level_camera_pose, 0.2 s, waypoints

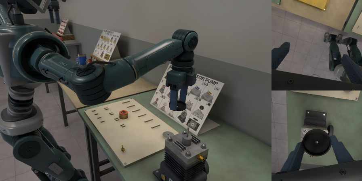R 144 302 583, 0 100 0, 62 0 79, 57. L -516 94 1310, 0 100 0, 60 0 -80, 110. Base. Camera 605, 0 40 92, 100 0 0
R536575396500600500562500579057 L371523577500600500560500420110 B500500500

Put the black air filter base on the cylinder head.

R542576385500600500562500579054
